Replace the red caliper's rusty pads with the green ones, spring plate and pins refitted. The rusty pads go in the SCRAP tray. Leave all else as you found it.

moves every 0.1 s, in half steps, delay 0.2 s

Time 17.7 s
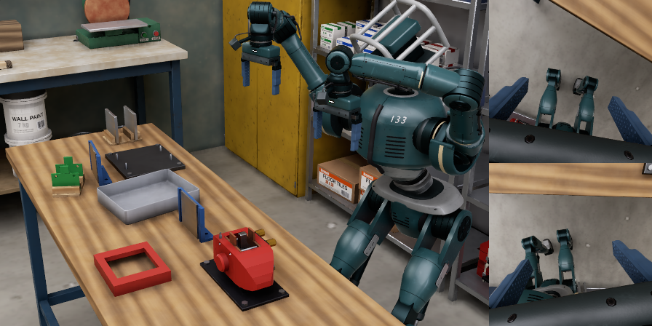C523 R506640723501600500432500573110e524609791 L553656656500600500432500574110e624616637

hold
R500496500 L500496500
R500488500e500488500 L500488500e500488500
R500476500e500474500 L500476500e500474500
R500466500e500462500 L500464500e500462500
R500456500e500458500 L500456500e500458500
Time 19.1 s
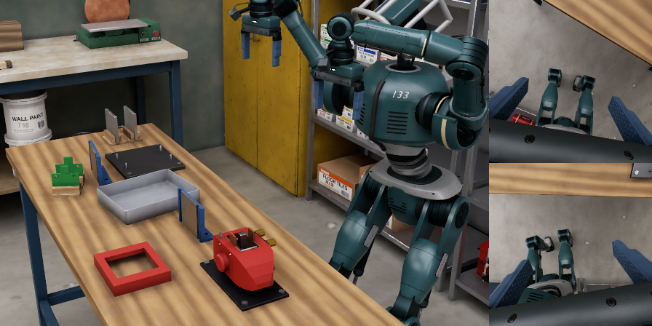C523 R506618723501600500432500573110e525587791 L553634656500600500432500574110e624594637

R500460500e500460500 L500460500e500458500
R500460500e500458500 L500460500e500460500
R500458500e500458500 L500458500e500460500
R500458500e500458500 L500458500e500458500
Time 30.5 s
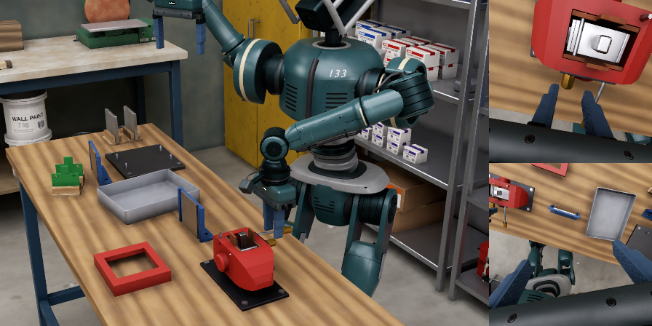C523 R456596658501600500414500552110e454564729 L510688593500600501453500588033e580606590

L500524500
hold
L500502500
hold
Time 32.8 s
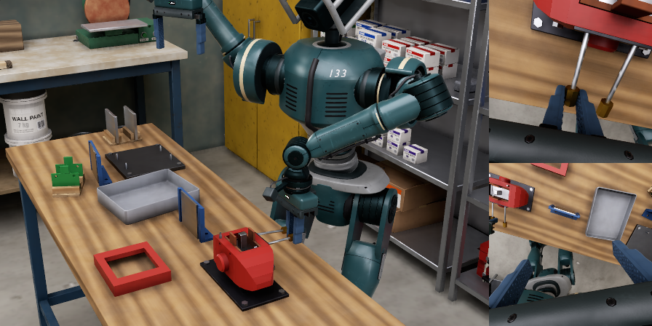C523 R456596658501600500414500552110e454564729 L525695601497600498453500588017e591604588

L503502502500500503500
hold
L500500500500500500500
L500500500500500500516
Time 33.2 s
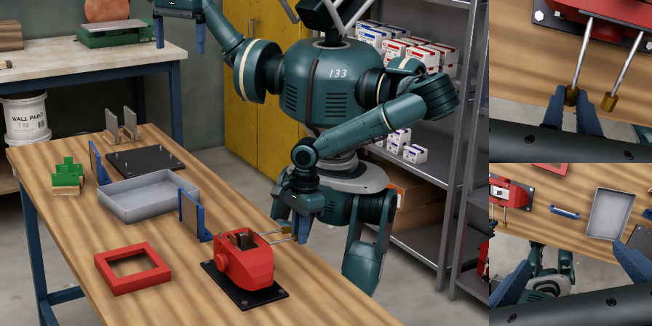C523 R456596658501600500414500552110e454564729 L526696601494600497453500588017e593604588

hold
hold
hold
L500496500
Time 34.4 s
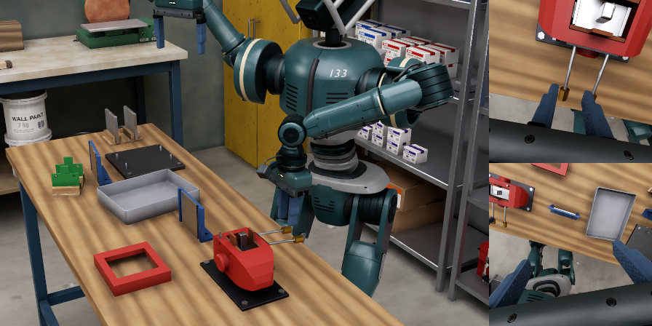C523 R456596658501600500414500552110e454564729 L514681597497600498453500588033e585600591

L412504473502500497500
L431510478500500497500
L460526487
L484538495
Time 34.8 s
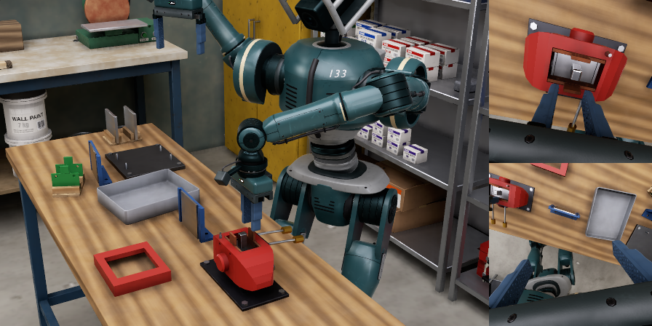C523 R455596658501600500414500552110e454564729 L496681592500600500453499588033e571604594

L497542498
L501536498500500500500
L501522498
hold
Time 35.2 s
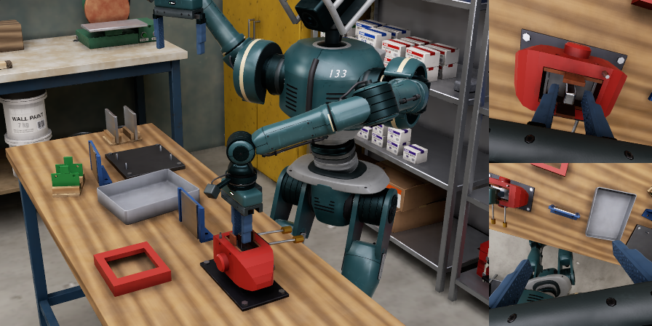C523 R456596658501600500414500552110e454564729 L493690591500600500453500588033e564611595

hold
L500500500500500500467
L500500500
hold
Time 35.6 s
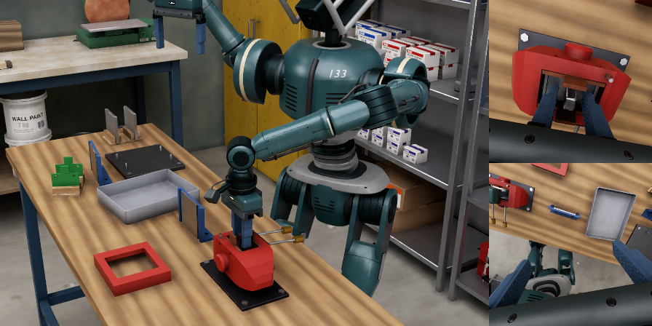C523 R456596658501600500414500552110e454564729 L493691591500600500453500588033e564612595

hold
hold
hold
hold
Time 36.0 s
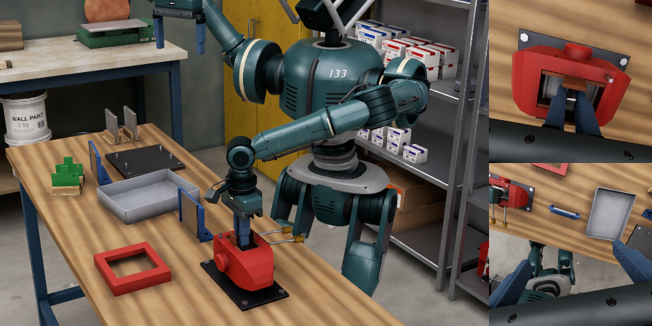C523 R456596658501600500414500552110e454564729 L493691591500600500453500588013e564612595

hold
L500480500
L500460500
L500446500
L500440500
L500432500e507462508
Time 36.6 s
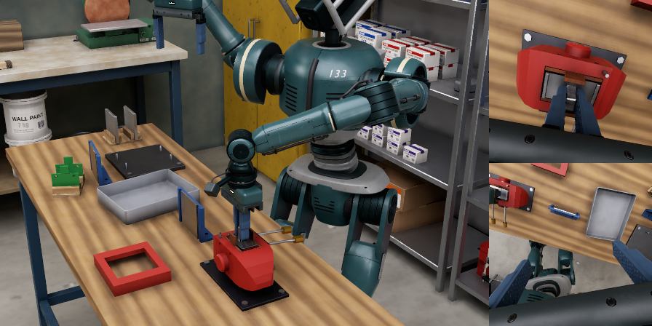C523 R456596658501600500414500552110e454564729 L493684591500600500453500588013e565608595

L505432496500498500500
L529440479500490500500
L558454457500480500500
L583474438502472501500
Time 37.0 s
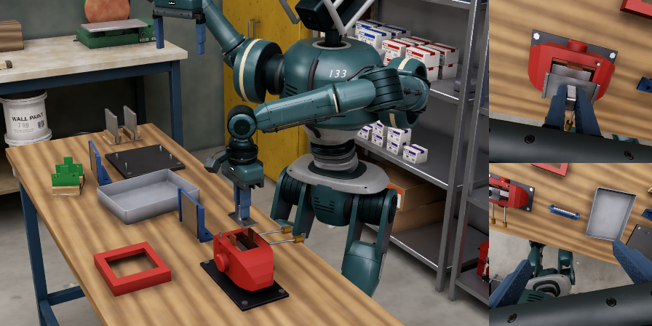C523 R455596658501600500414500552110e454564729 L494671590500600500452500588013e567602596

L599490427500468500500e588488477
L604498424501466498500e589492483
L604498424501466498500e588496487
L604500424500466500500e583500490
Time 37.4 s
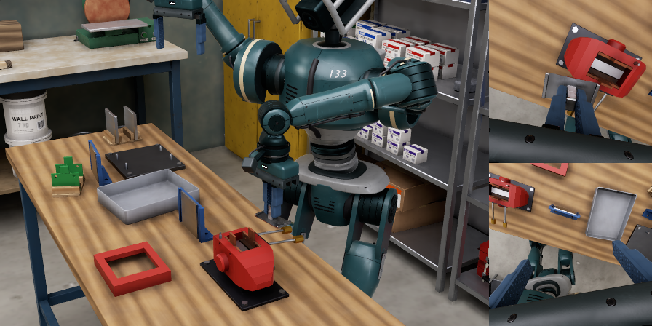C523 R456596658501600500414501552110e454565729 L515666574500600500432500573013e587598591

L601500424500466500500
L594500431501468498500
L585498439500472497500
L564498453498480499500
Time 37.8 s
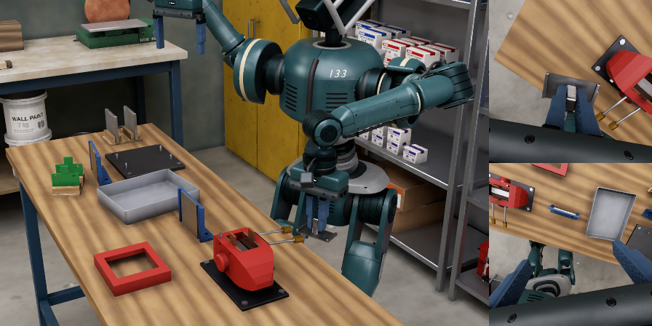C523 R456596658501600500414500552110e454564729 L536666559499600501416499554013e604599590

L542498469500486500500
L519500485
hold
L500500500498500499500
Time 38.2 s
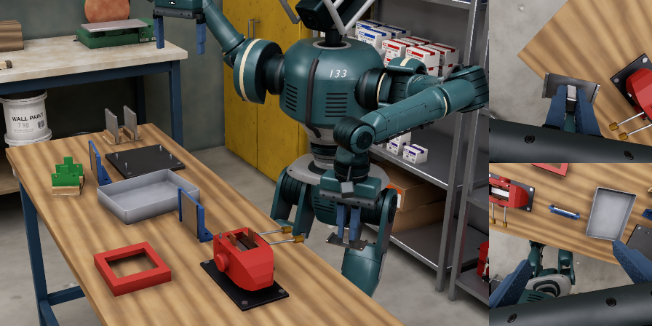C523 R456596658501600500414500552110e454564729 L546666551500600501411499545013e610601590

hold
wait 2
R499500502
R496498505498504499500
R493496510496508499500
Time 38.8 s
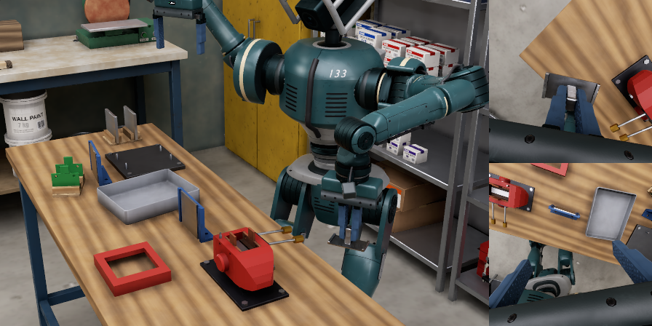C523 R456596658501600500414500552110e454564729 L546666551500600500411500545013e610601590

R486496515494510498500
R483494519492514497500e500506530
R479494524489518494500e502506537
R478492529488520493500e499510544
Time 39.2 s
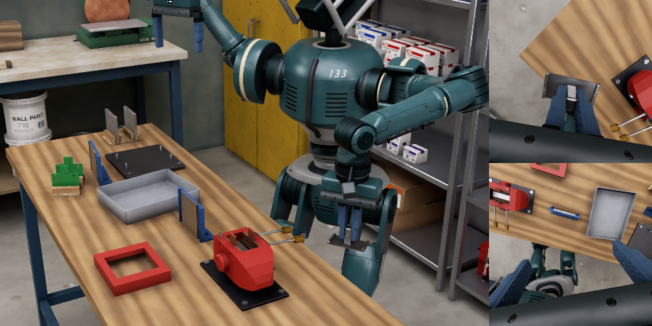C523 R453595660502600497418503557110e454566733 L546666551500600500411500545013e610601590

R474494533486522492500e496516548
R473496535486526489500e495522552
R472496537483528487500e495528556
R472498539482528484500e495532559
